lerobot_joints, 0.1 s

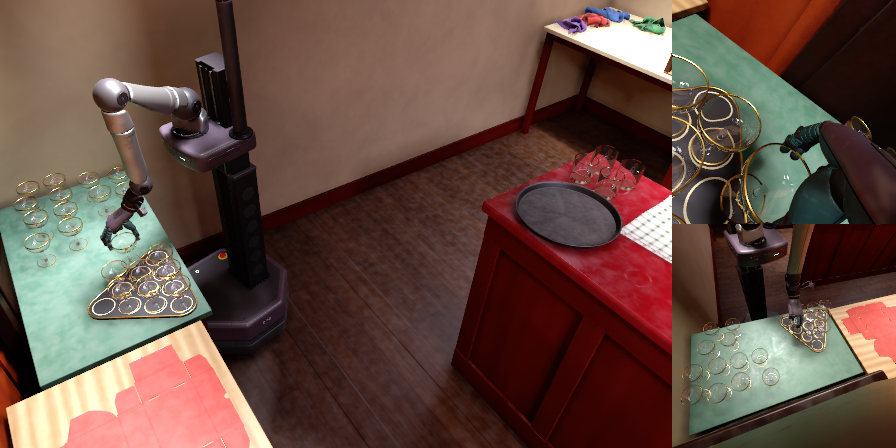R joints -20 59 -2 124 31 -39 5, 441 70 153, 0 0 -100, 96 -28 0, 81, tips 15 -1 125, 23 94 126, 6 95 125, -10 43 56, -22 41 51. Torso joints 836. Base. Camera 893 1605 1483, -53 -53 -66, -71 70 0
{"j1.pos": -19.7, "j2.pos": 59.3, "j3.pos": -1.6, "j4.pos": 124.1, "j5.pos": 31.3, "j6.pos": -39.2, "j7.pos": 5.0, "grip.pos": 84, "thumb_x.pos": 15.4, "thumb_y.pos": -1.4, "thumb_z.pos": 124.7, "index_x.pos": 23.4, "index_y.pos": 94.2, "index_z.pos": 125.7, "middle_x.pos": 5.8, "middle_y.pos": 94.6, "middle_z.pos": 125.1, "ring_x.pos": -10.1, "ring_y.pos": 43.2, "ring_z.pos": 55.9, "little_x.pos": -21.8, "little_y.pos": 41.4, "little_z.pos": 51.3, "t1.pos": 836.1, "forward.pos": 0.0, "left.pos": 0.0, "turn_left.pos": 0.0}

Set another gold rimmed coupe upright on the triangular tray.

{"j1.pos": -23.2, "j2.pos": 63.0, "j3.pos": -0.4, "j4.pos": 122.3, "j5.pos": 36.0, "j6.pos": -41.0, "j7.pos": 5.6, "grip.pos": 69, "thumb_x.pos": 16.0, "thumb_y.pos": 10.4, "thumb_z.pos": 125.8, "index_x.pos": 22.8, "index_y.pos": 88.7, "index_z.pos": 126.4, "middle_x.pos": 6.0, "middle_y.pos": 88.1, "middle_z.pos": 125.0, "ring_x.pos": -10.2, "ring_y.pos": 43.5, "ring_z.pos": 55.6, "little_x.pos": -21.1, "little_y.pos": 40.6, "little_z.pos": 52.1, "t1.pos": 836.1, "forward.pos": -0.1, "left.pos": -0.1, "turn_left.pos": 0.0}
